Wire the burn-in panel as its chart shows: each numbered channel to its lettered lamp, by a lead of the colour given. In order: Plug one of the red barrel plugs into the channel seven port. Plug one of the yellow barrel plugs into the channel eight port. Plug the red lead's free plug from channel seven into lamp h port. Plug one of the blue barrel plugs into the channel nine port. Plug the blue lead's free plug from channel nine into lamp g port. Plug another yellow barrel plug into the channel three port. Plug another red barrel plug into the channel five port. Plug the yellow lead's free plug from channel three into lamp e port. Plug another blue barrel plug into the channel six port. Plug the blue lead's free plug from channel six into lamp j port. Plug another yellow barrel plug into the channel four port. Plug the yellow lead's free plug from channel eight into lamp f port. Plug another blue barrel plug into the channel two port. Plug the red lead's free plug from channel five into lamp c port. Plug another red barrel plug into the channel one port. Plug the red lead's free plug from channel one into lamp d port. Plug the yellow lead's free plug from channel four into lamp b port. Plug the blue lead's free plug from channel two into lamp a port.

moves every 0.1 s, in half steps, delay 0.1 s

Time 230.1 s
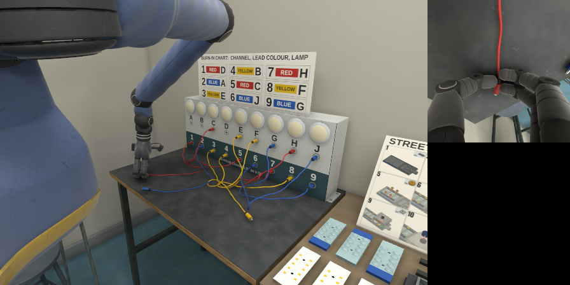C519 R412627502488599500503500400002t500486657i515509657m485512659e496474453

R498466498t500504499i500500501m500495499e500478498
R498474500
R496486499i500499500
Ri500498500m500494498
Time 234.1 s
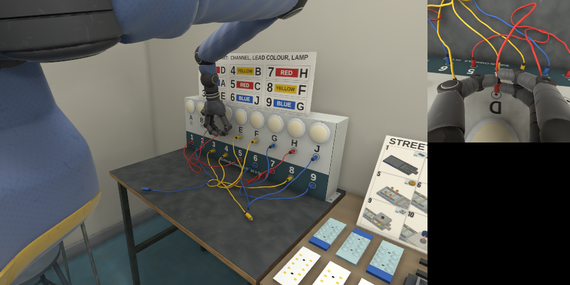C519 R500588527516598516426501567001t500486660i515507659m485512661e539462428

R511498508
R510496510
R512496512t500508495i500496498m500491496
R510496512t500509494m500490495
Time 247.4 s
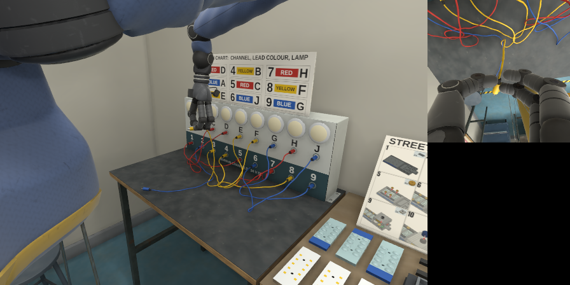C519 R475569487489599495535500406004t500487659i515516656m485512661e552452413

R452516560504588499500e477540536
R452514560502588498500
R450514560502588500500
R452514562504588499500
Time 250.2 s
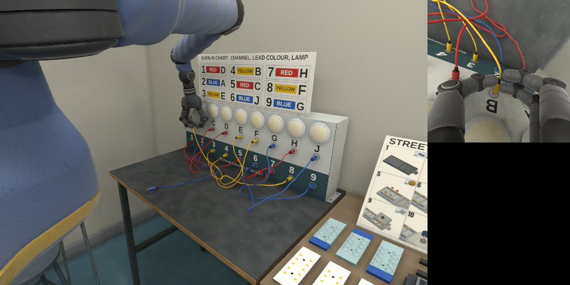C519 R470587558511599512411505546004t500487659i515516656m485512661e502470451

R507502507
R510500510
R516498513
R519496518
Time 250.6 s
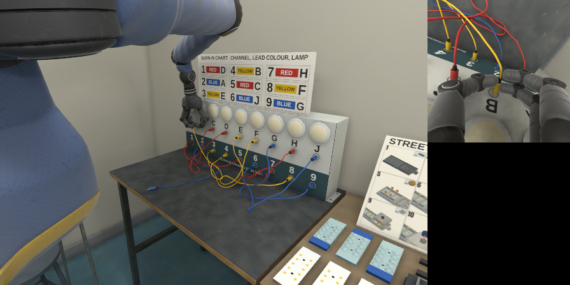C519 R471588559512599512411505545004t500488659i515516656m485513661e501471451

R519496516
R516494511t500512492i500498499m500484493
hold
R502492498
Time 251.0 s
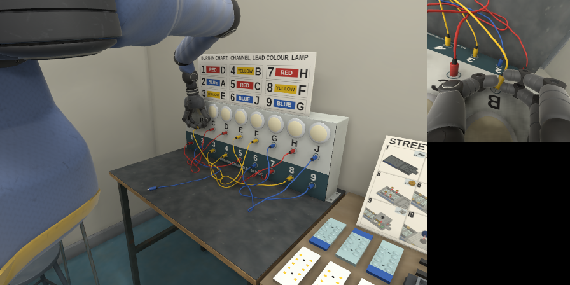C519 R473588561512599512411505545003t500489659i515516656m485513662e500472452

R497494493
hold
hold
Rt500511492m500485493
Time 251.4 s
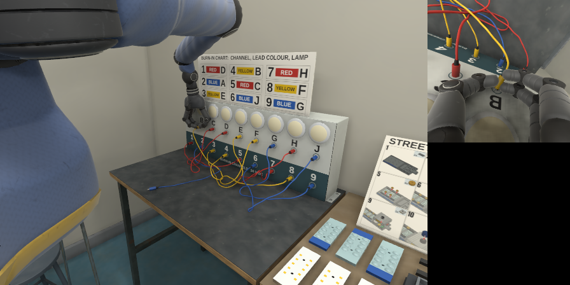C519 R473588560512599512411505546003t500488660i515516656m485513662e501471451

Rt500512491m500484492
R496494497
R491496492t500510492m500485493
R486496487t500507495i500503502m500488495
R484498485t500505496i500505503m500489496
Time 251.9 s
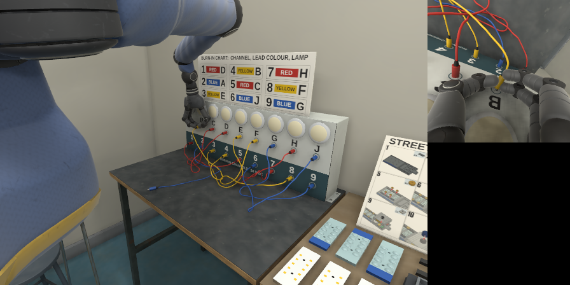C519 R472588559512599512411505546004t500488660i515516656m485513662e501471451

R484496485i500504502
R484498485t500507494i500502500m500489495
R484498485t500507495i500501500m500490496e493498503
Rm500491496e491502504
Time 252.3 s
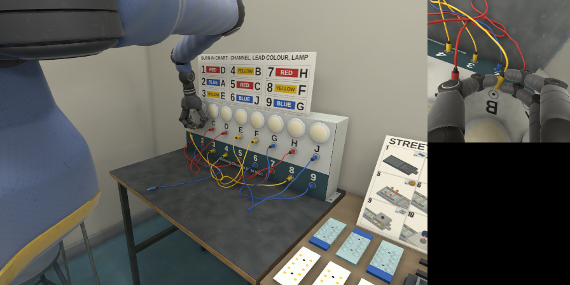C519 R469588556512599512411505546006t500487660i515519658m485512662e502470450

hold
R496498497
hold
hold
hold
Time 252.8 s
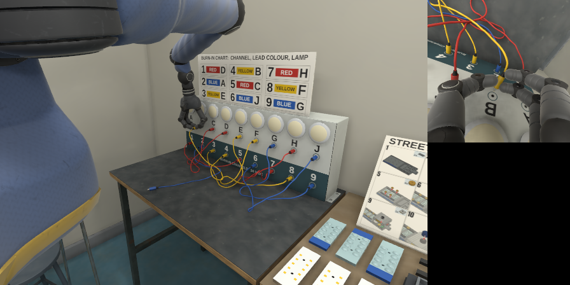C519 R468588556512599512411505546006t500487660i515520658m485512662e502470450

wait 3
R482486478
R465474457
R448470431500506500500e523480488
R440484416500512502500t500509494i500499500m500490495e516468489
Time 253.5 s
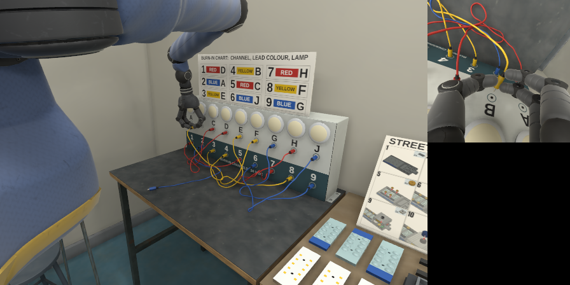C519 R464585550512599512411505546006t500487660i515520658m485512662e507466448

R451530422499516504500t500510494m500489495e511492494
R471580436497520506500t500511493i500497499m500488494e512542500
R487612451497522506500t500512492m500487494e514578503
R493618460499522506500t500511492m500488494e512586502
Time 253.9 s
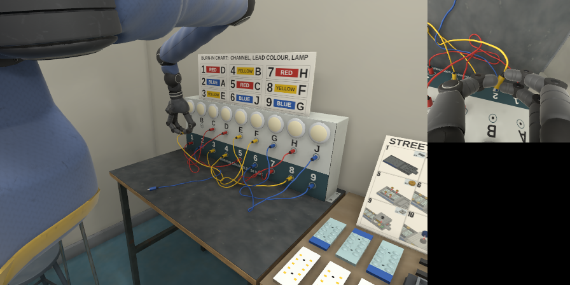C519 R455598534511599510419503559005t500487660i515518658m485512662e510471447

R489616461499520506500t500510493i500499500e512588500
R483606460501516504500t500511492m500487494
R482588468502508502500t500510493m500488494e505582497
R484566477t500511492m500487494
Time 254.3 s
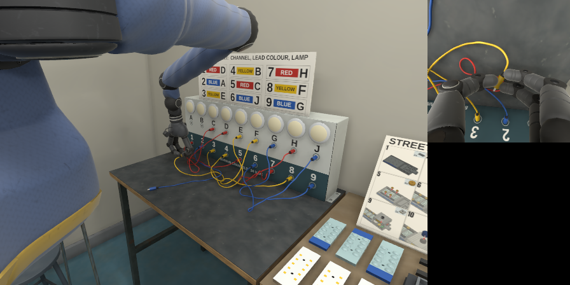C519 R453619527509599509426500568005t500487660i515518658m485512662e512488447

R492542486500502500500m500488494
R495522495t500508495m500491496
Rt500503498i500500501m500497499
R498506498t500499500i500501501m500501500
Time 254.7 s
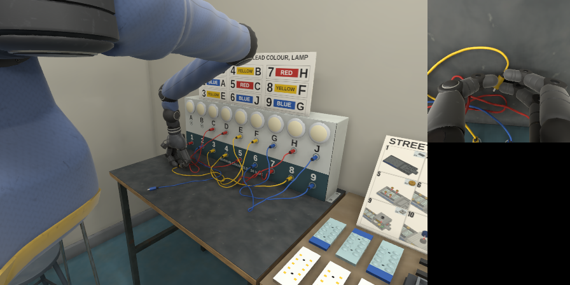C519 R452627525509599509427500569005t500487660i515518657m485512662e512492447

Rt500498500i500503501m500502500
Rt500496500i500504501m500504500
Rt500495500i500505501m500504500
Rt500493500i500506502m500508499
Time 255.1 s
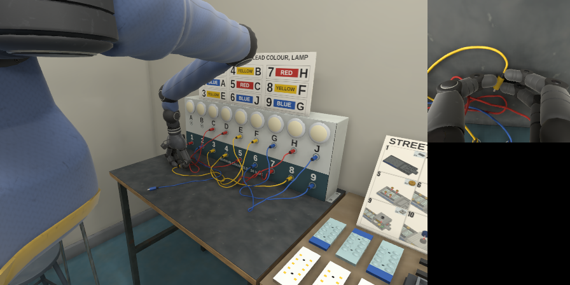C519 R452628525508599509427500568011t500484659i515521658m485515662e512493447

Rt500493500i500503502m500507499
R498494498t500491501i500504502m500507499
R498484498t500487501i500509502m500507499
R498470500t500493500i500510502m500504500
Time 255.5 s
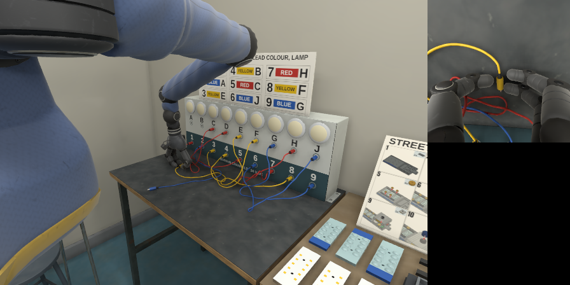C519 R452627525509599509427500568028t500474659i515527659m485523660e512492447

R498458500t500498500i500504501
R496456497i500497500m500501500
R496470497t500502500i500494500
hold
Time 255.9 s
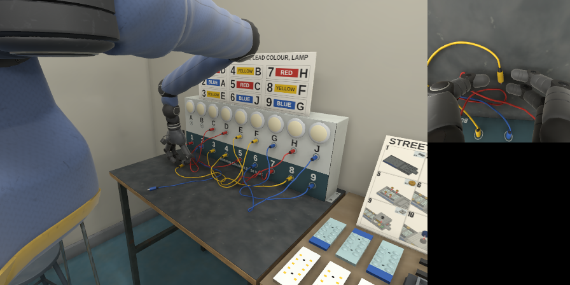C519 R452620525508599509427500568033t500472659i515529660m485526660e514488446

hold
hold
hold
hold
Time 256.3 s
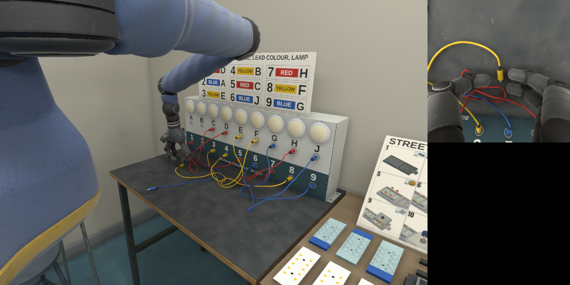C519 R452620525509599509427500568031t500473659i515526660m485526660e514488446

R495508495500490500500t500504500i500495500m500495500
R491520492500480500500e496504501
R492526490500476500500i500495500m500495500
R491522492502478500500t500503500i500496500m500496500
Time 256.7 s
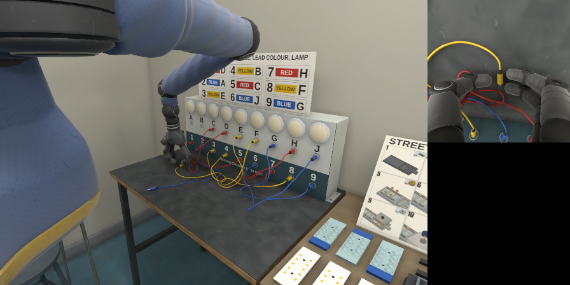C519 R451623524508599510419500559023t500476659i515522660m485522660e513488446

R493526493502486500500t500503500
R497524495t500499500i500499500m500499500
R496518497t500502498i500497499m500497499
R496512499t500502500i500500501m500499500
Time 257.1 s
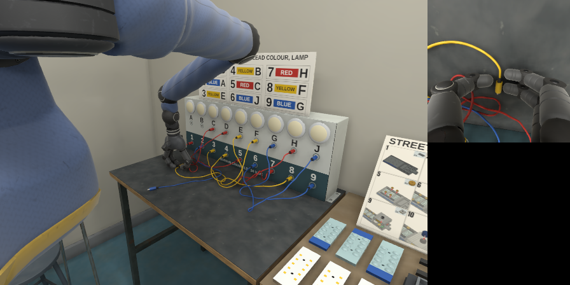C519 R450628523507599511416500554019t500477659i515518659m485519660e513491446

R498510498t500502499i500499501m500498499
Rt500504499i500498501m500497499
Rt500507496i500495499m500493497
R501506496t500510495i500492498m500491496
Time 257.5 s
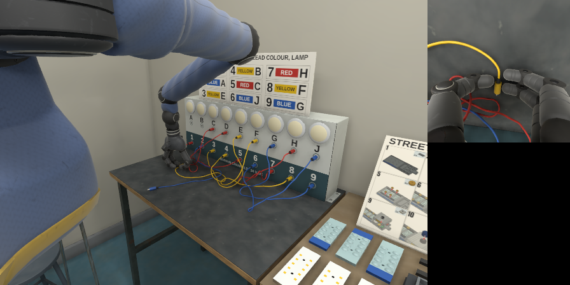C519 R450629523506599511416499554011t500482657i515517657m485516659e513492446

R501498496t500509496i500492499
R501488496i500493499m500494497
R498476498t500506498i500496500m500494498
R498466498t500503499i500499501m500496500
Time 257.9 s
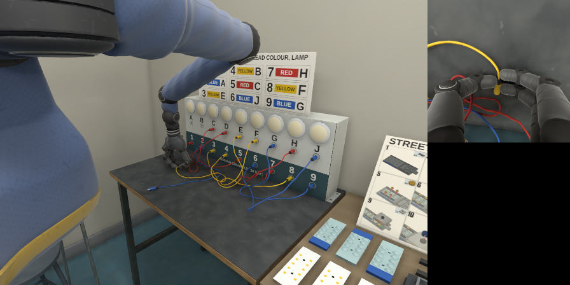C519 R450626523506599511416499554003t500486656i515510656m485513658e514490446

R496466497t500502500i500500502
R498470500t500503499m500496500
R498480500i500499501
Rt500504498i500498500m500495499
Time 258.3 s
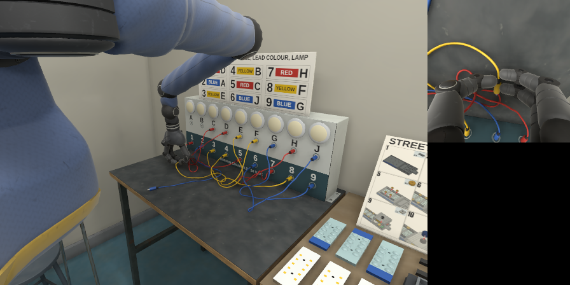C519 R450621523507599511416500554003t500486658i515510658m485513659e515487445

hold
Rt500505498
R498494498i500498500
R501472492m500495498e504482499
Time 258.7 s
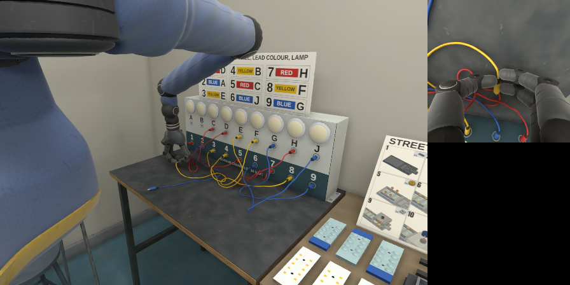C519 R450621523507599511416500554003t500486658i515509659m485512660e515487445

R507444483i500498499e520462491
R516414470t500506497i500497499m500494498e539446479
R526398456e548438470
R542400437498500500500
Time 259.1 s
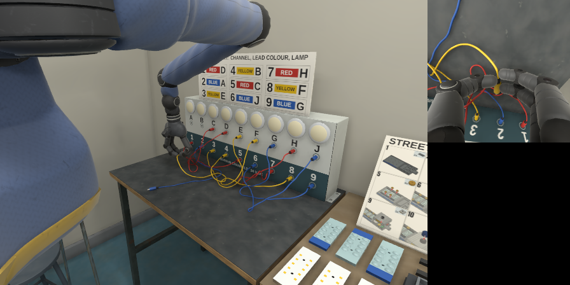C519 R455602515507599512416499554002t500486659i515508659m485512660e523475441

R553416420t500507496i500497498m500492497
R562428410t500509495i500496498m500491496
R562430408t500510494i500495497m500490495e582456430
R562430406t500511493i500494497m500489495e577450425
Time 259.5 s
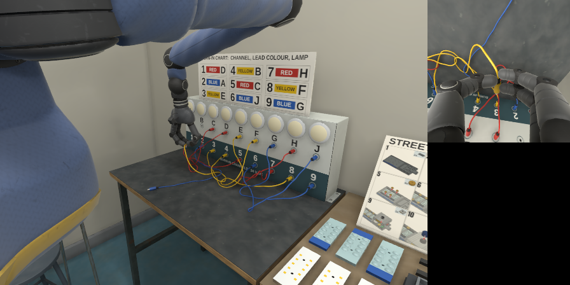C519 R467588499507599512416499554001t500486659i515507658m485512660e541464427

R560430405496502499500t500512492i500493496m500488494
R560430405496504499500i500494497
R556432415498504500500e564462418
R535444456498506498500e529452453
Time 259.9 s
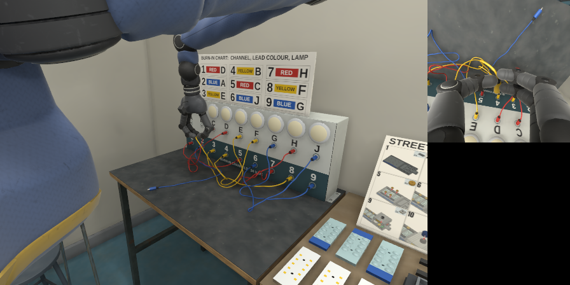C519 R480574480507599512417499556000t500486659i515506658m485512660e557454408

R503460505498506498500e484444499
R467488559496506497500e446470551
R442512593498506498500t500509495i500497499m500490496e426502580
R431526609500506498500t500508496i500498499m500491497e416520590
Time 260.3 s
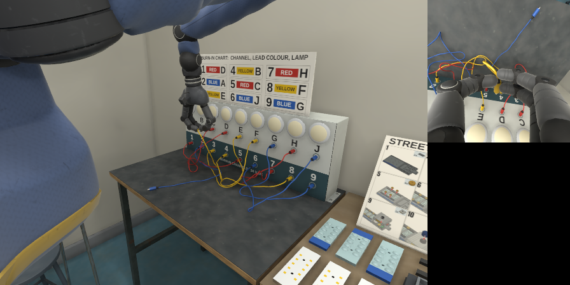C519 R476571489508599511419500559000t500486659i515506658m485512660e547447416

R431526607500506498500t500509495i500497498m500490496e413524586
R432524605502506498500t500511493i500496497m500489495
R432524605504504499500t500512492i500495496m500488494
R433526608505504497500t500513492i500494497m500487494
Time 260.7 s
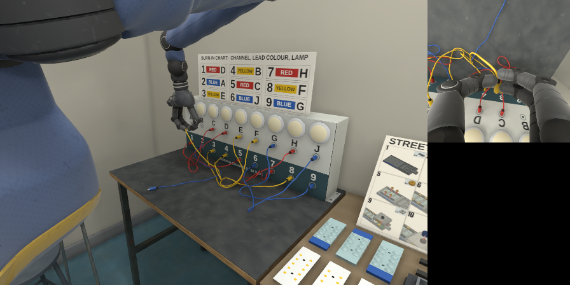C519 R460577516510599510422501563000t500487659i515506658m485512661e528453434

R439528611505504497500e398534568
R456528616504504499500i500494497e404536559
R482526617504504499500e414540549
R525524606504504499500e439544535
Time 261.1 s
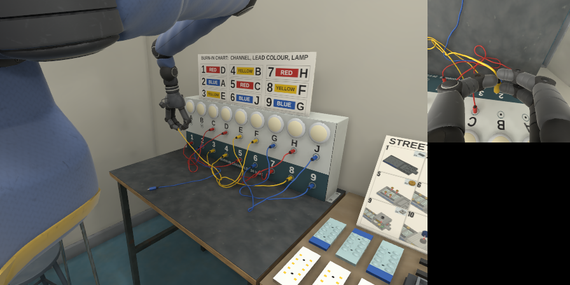C519 R453584541511599510424502565000t500487660i515505659m485512661e506460447

R560522593e461540523
R568514572
R553504553
R533498531
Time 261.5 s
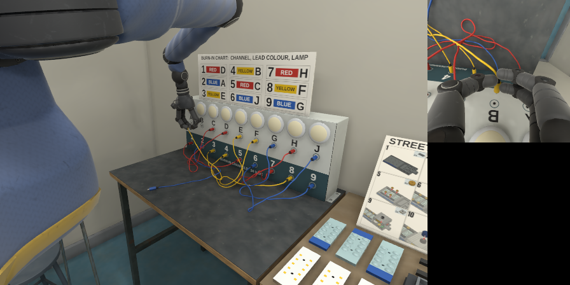C519 R465587554511599511425501566000t500487660i515505658m485512661e500465451

R514498515502502498500
R503498505t500512492
Rt500509495i500498499m500490496
Rt500507496i500499500m500492497
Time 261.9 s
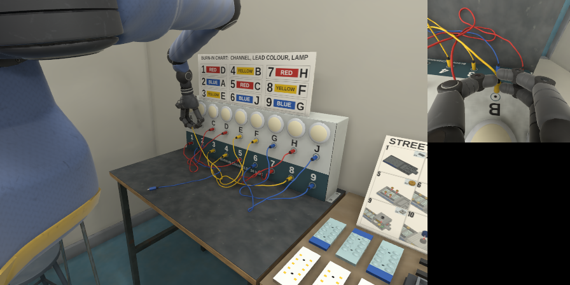C519 R467587556512599512425501567000t500487660i515505658m485512661e499466451

hold
Ri500499499
R506496503500496500500t500508495
R511498508500494500500
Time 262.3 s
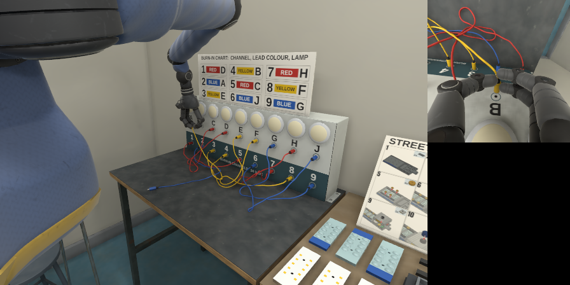C519 R468587557512599512424501565000t500486660i515506659m485512662e500466451

R512500510
R509502508
R508498510
R508496510
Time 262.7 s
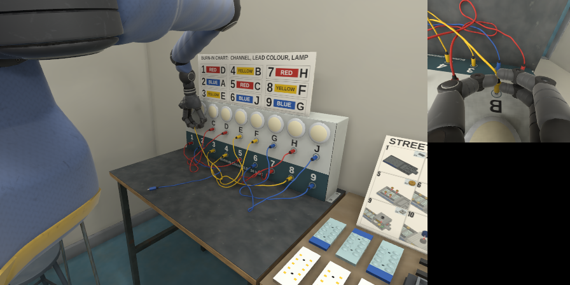C519 R470588559511599512424501564000t500486660i515506659m485512662e499468452

R512496510t500509494i500497498m500491495
R514496511t500510494i500496498m500490495
R512498510t500511493i500495497m500489494
Rt500512492m500488494
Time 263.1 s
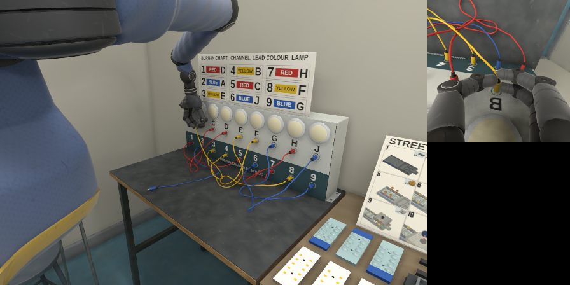C519 R470587560511599512423501564000t500486660i515505658m485512661e498468452

R507498505t500514491i500494496m500487493
R504496501m500486493
hold
hold
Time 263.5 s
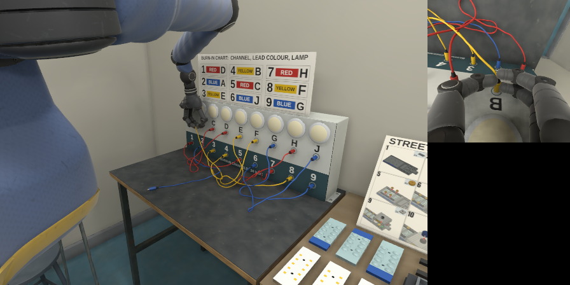C519 R470588560511599512424501565000t500487660i515505658m485512661e498468452

R502498500507498493500
R500500498513496486500
R500500498508496489500
R502498502
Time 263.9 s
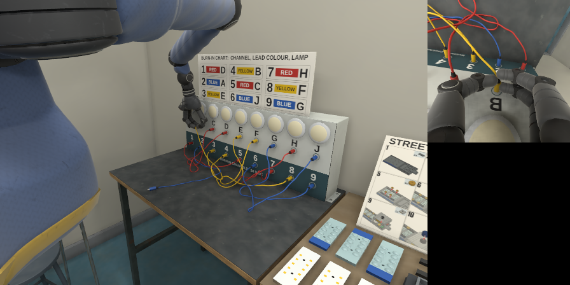C519 R471588560517597518422502563000t500487660i515505658m485512662e500467451

R503496505
R507496507e489504504
R510496510
R512496512
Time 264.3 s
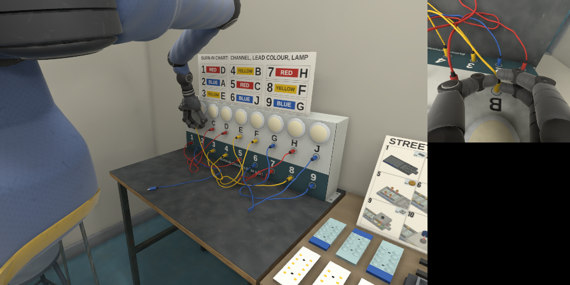C519 R471588560517597518422502563000t500487660i515505658m485512662e499466451

R509496508
hold
R506494503
R502494500
R500494500
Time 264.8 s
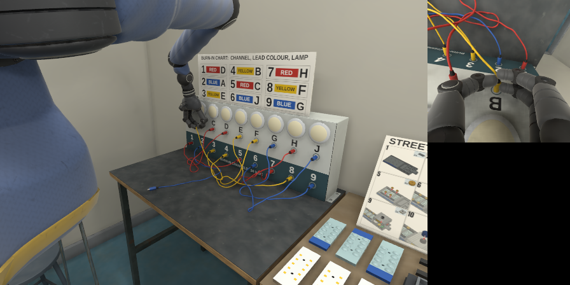C519 R471588560517597518422502563000t500487660i515505658m485512662e499466451

hold
hold
Rt500512492i500495498m500488494
Rt500505495i500503500m500496496
Rt500496498i500511501m500504498
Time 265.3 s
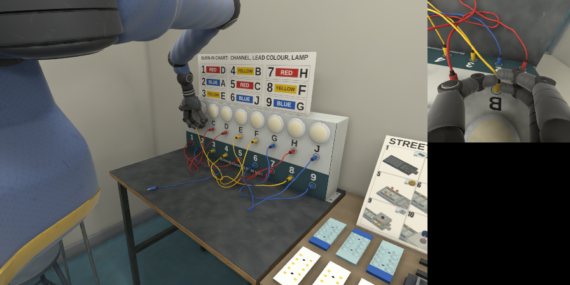C519 R471588560517597518422502563000t500487660i515506659m485512661e499466451

Rt500493499i500513502m500507499
Rt500493499i500512501m500508499
Rt500495500i500506501m500505500
Rt500498500
